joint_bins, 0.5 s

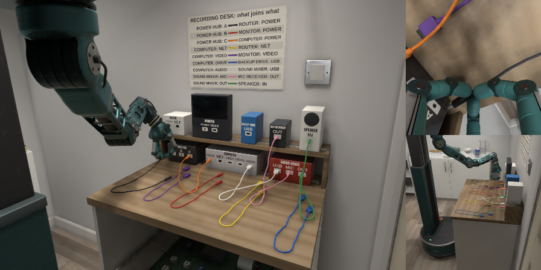R joints -28 46 59 -43 -98 -100, 601 187 44, 7 -1 -100, -50 86 -4, 6, tips 0 -12 137, 8 5 135, -11 6 137. Torso joints 611. Base. Camera -258 -480 430, 85 46 -26, 47 -88 -2

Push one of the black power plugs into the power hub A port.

131 144 86 130 150 143 0 128 129 128 129 128 128 127 129 128 128 128 128 128
